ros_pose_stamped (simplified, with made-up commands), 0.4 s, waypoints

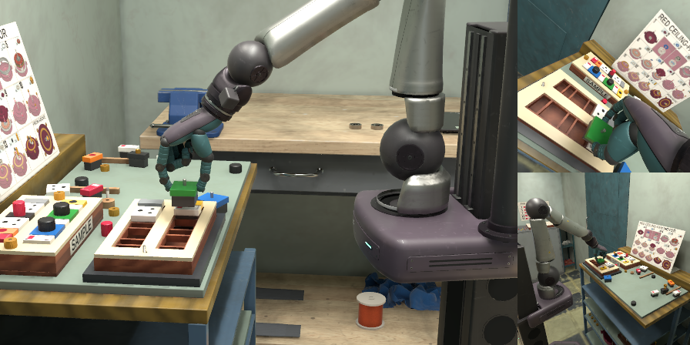R 471 29 116, 0 0 -100, 99 -17 0, 24, tips 15 20 124, 15 73 125, 7 45 63, -10 42 56, -22 42 51. Base. Camera 509 1387 547, -12 -95 -29, -99 12 0
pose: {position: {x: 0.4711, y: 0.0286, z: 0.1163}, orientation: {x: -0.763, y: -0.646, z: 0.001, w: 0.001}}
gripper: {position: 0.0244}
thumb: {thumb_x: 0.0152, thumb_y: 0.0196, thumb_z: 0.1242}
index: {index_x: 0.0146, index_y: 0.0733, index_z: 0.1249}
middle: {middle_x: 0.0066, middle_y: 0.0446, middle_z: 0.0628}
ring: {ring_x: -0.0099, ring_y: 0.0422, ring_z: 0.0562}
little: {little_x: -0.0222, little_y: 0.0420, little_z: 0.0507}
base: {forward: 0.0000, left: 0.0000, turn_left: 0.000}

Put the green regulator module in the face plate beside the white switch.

pose: {position: {x: 0.4752, y: 0.0510, z: 0.1076}, orientation: {x: -0.778, y: -0.629, z: -0.003, w: 0.001}}
gripper: {position: 0.0088}
thumb: {thumb_x: 0.0162, thumb_y: 0.0366, thumb_z: 0.1205}
index: {index_x: 0.0167, index_y: 0.0567, index_z: 0.1212}
middle: {middle_x: 0.0066, middle_y: 0.0447, middle_z: 0.0628}
ring: {ring_x: -0.0100, ring_y: 0.0419, ring_z: 0.0563}
little: {little_x: -0.0217, little_y: 0.0415, little_z: 0.0510}
base: {forward: -0.0001, left: -0.0001, turn_left: 0.000}
